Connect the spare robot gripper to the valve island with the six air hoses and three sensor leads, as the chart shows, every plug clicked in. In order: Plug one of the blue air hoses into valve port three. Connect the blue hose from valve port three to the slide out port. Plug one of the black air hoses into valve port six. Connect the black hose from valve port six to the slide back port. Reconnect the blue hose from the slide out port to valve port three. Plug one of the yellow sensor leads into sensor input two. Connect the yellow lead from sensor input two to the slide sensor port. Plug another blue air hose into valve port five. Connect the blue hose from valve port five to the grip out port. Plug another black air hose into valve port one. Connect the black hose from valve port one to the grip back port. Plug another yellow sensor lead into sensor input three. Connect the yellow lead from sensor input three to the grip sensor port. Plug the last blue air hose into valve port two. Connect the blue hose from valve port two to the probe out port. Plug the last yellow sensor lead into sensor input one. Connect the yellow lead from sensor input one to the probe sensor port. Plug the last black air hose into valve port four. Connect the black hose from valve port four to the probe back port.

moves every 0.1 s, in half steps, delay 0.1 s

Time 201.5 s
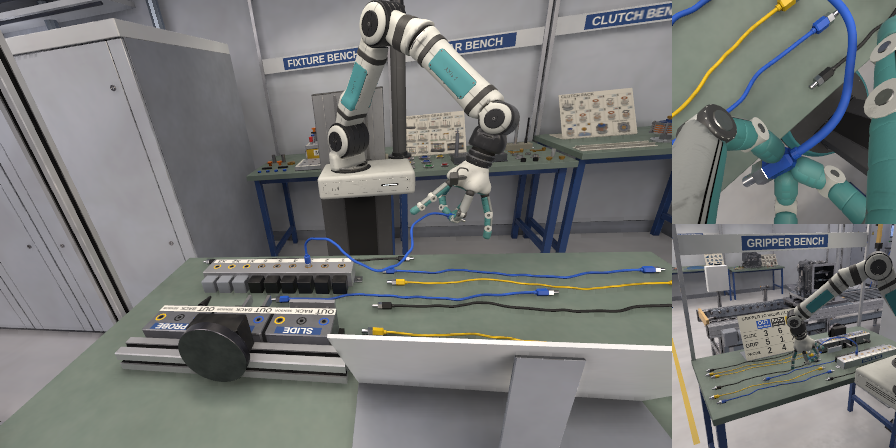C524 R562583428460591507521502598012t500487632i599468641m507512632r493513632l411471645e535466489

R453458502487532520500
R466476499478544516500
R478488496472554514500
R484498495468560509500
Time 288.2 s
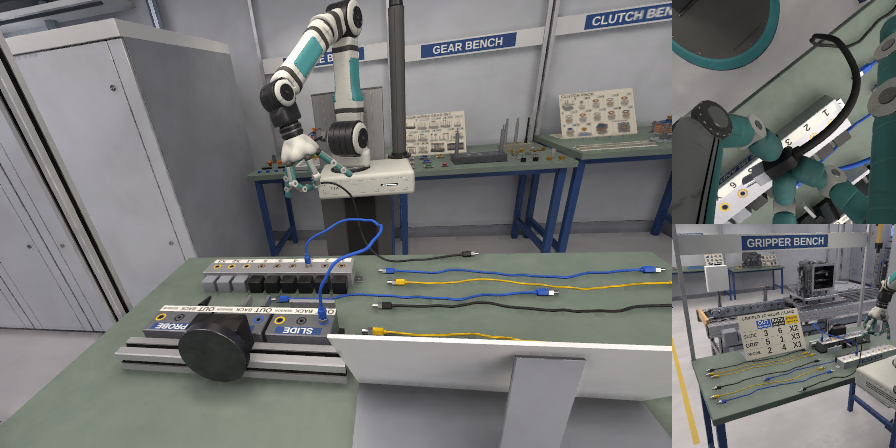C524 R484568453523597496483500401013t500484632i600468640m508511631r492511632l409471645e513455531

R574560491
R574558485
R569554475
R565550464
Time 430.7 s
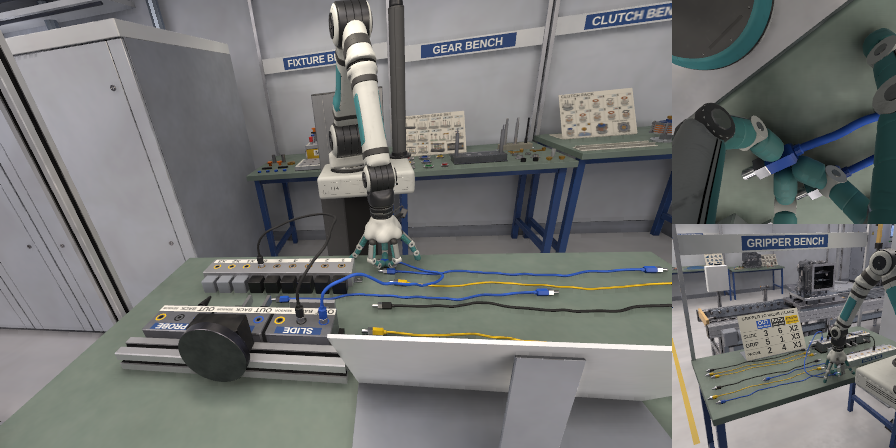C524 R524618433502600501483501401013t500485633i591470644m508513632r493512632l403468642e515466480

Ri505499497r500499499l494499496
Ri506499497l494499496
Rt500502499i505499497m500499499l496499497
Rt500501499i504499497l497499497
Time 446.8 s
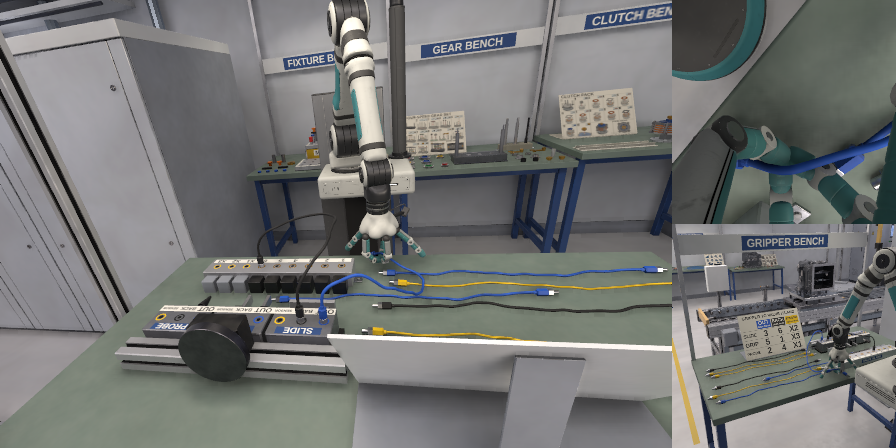C524 R521616434500600500463500407000t500494635i607465634m506504636r494504637l394465635e514464483

R504508498t500507494i494502504l506502504
R503510500i494502504m493494495r507494494
R503510500i493502504m493495495l503501502
R501508498t500506495r507495494l502501502
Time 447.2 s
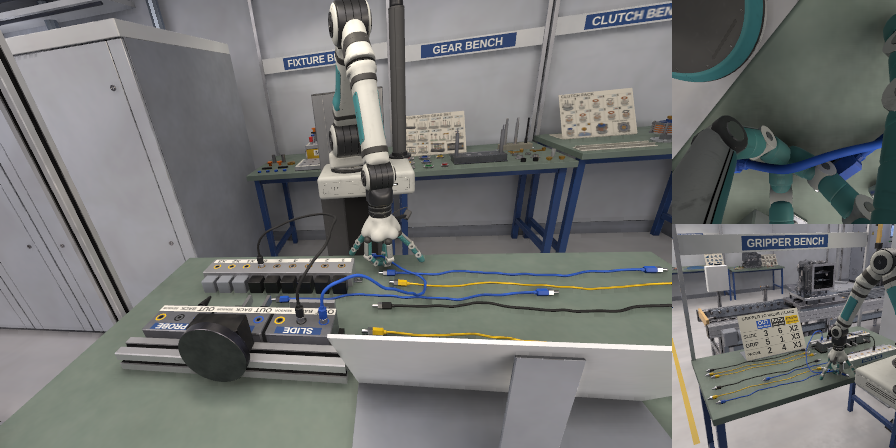C524 R522618433500600500463500407000t500494635i600468639m506504637r494504637l401468640e515466480

R500504500t500501496i501500500m497499496r504499495l498500499
Rt500492498i505499497m502507496r498507496l497499498
R499502502500500500500t500486499i509497493m507514499r493514499l491497493
Rt500487500i510497493m507513500r494513500l489497491
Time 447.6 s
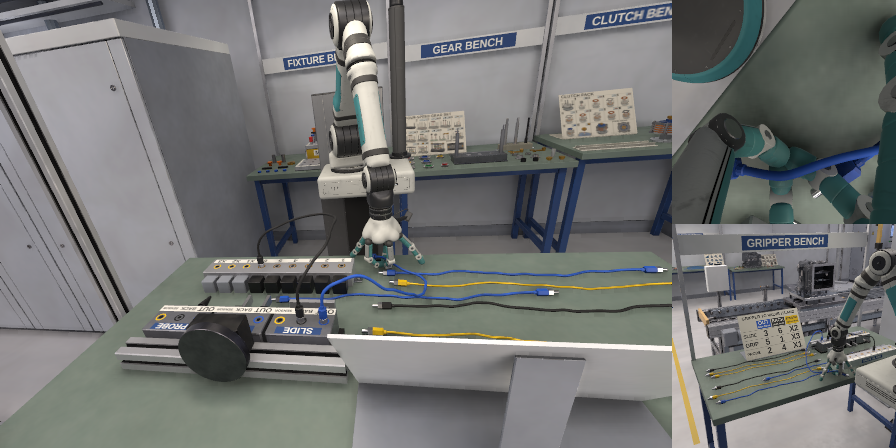C524 R523619433500600500463500407005t500489633i601467638m507507634r493507634l399467639e515466480

Ri510497492m505507499r496507499l492498493
Ri507498494
Ri503499497l496498496
Rl496498496
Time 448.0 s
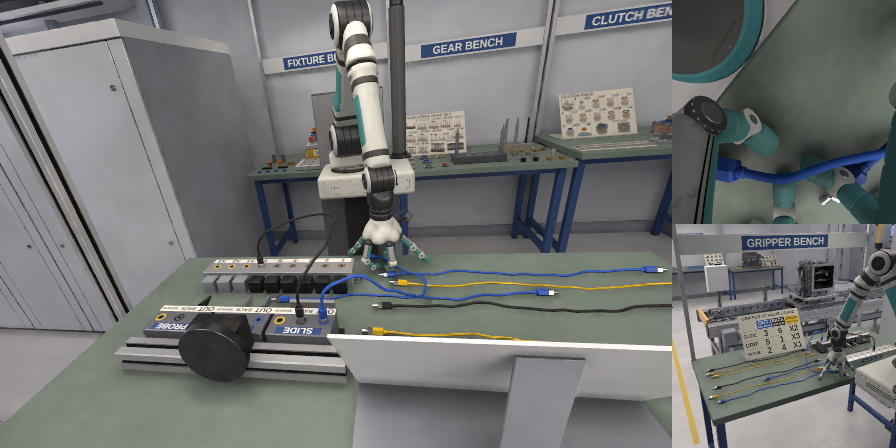C524 R523619433500600500463500407026t500479633i612464630m513516633r488517633l392465633e515466479

hold
Rl496499496
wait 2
R498496506498510499500t500498500m501502500r498502500
R496496512496522495500t500499500r499501500
R494496518496536492500t500497500m501503500r498503500
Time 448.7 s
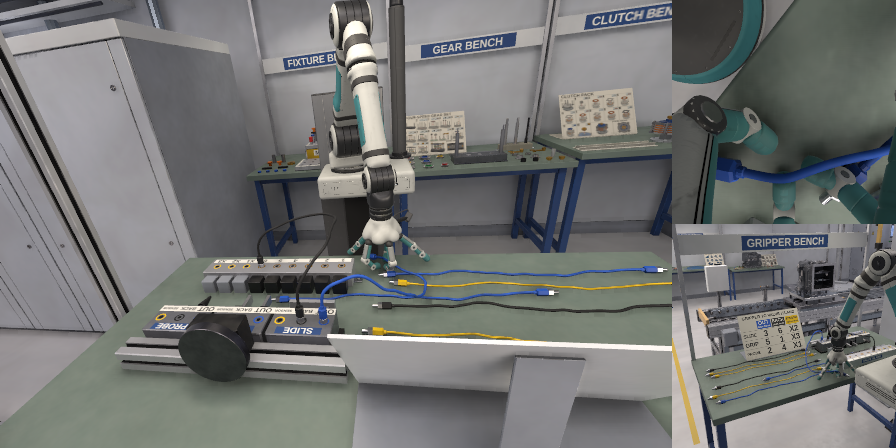C524 R523619433501600499458500409028t500478633i613464629m513517633r487518633l390464632e514466481

R493496522494544491500m501502500
R486496525491540488500
R476496525488532486500
R474498521490522487500
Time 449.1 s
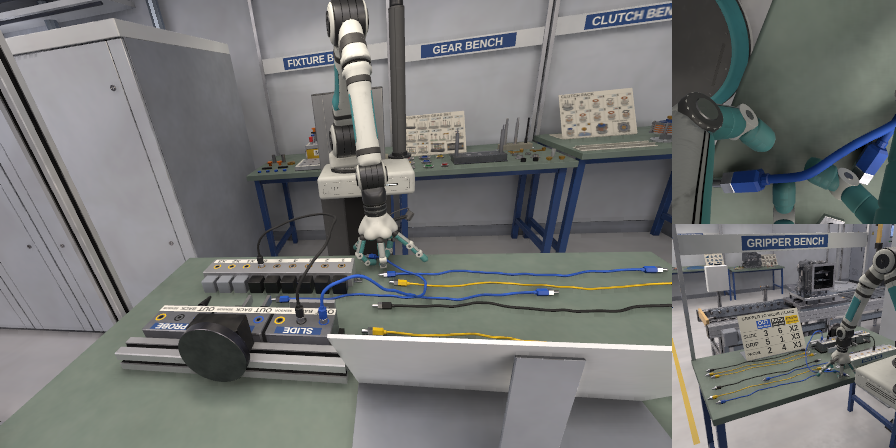C524 R521619437507599493434500425033t500475633i613464629m514520633r486520633l390464632e511463485

R478498516493514492500
R488498509495508496500
hold
hold
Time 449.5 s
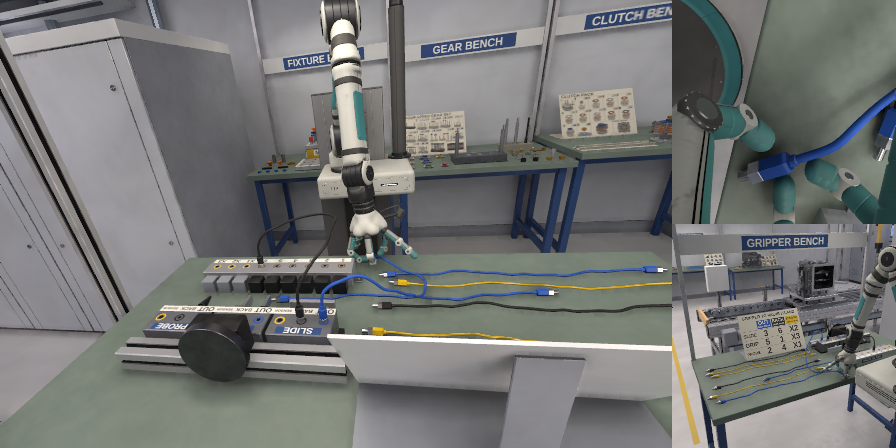C524 R517618440512598487427500432033t500475633i613464629m514520633r486520633l390464632e509462487

hold
R496500505500506500500
R491502508501512498500
R490502510501516498500
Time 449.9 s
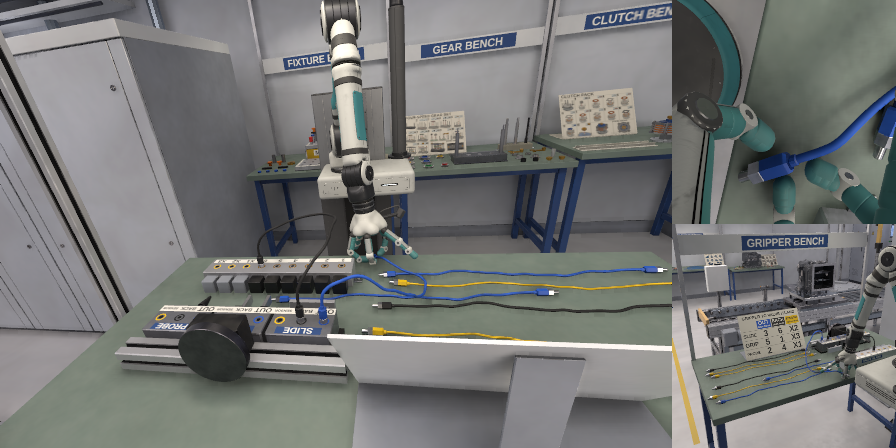C524 R517618440511598487425500434033t500475633i613464629m514520633r486520633l390464632e509462487

R491502508500516500500
hold
hold
R499498502500500500500
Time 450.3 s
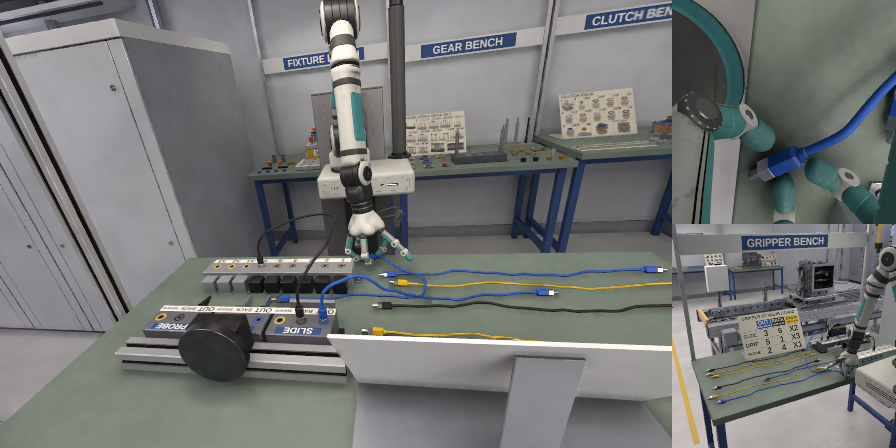C524 R516619441510598486420500440033t500475633i613464629m514520633r486520633l390464632e509462487

Rt500504500m498497500r502497500l498499498
Rt500506500m497496500r503495500
Rm497496500
Rt500505500m497496500r504495500
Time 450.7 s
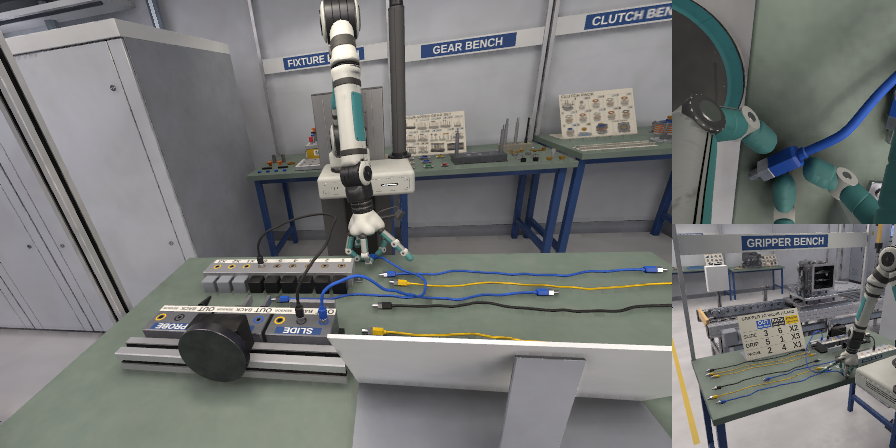C524 R516619441510599486420500440026t500480633i613464629m512517633r487517633l389464631e509462487

Rt500505500m497496500r504495500
Rt500505500m497496500r504495499
Rt500500499m497496500r501499499
Rt500502498m499499499r501498498
